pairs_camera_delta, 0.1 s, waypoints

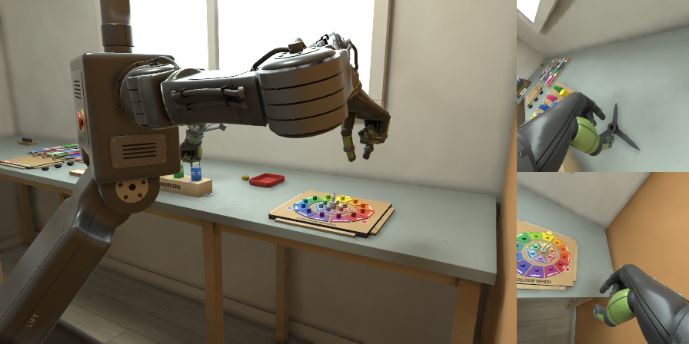R 211 -38 803, 1 97 24, 87 -13 49, 13, tips 15 27 124, 15 67 125, 7 44 74, -10 40 66, -22 39 60. L -243 -12 1475, 0 97 23, 44 20 -87, 19, tips 15 -23 125, 15 -71 126, 6 -43 74, -10 -41 66, -21 -39 59. Base. Camera 372, 0 -97 -23

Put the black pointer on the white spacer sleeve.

R: position x=+0 y=+0 z=+0 rotation rx=+0.0 ry=-0.3 rz=-0.1 grip=-1 thumb thumb_x=+0 thumb_y=+0 thumb_z=+0 index index_x=+0 index_y=-1 index_z=+0 middle middle_x=+0 middle_y=+0 middle_z=+0 ring ring_x=+0 ring_y=+0 ring_z=+0 little little_x=+0 little_y=+0 little_z=+0 | L: position x=+0 y=+7 z=+2 rotation rx=-0.3 ry=+0.8 rz=+0.4 grip=-1 thumb thumb_x=+0 thumb_y=+0 thumb_z=+0 index index_x=+0 index_y=+1 index_z=+0 middle middle_x=+1 middle_y=+0 middle_z=-1 ring ring_x=+0 ring_y=-1 ring_z=-2 little little_x=-1 little_y=-1 little_z=-1 | base forward=+0 left=+0 turn_left=+0.0
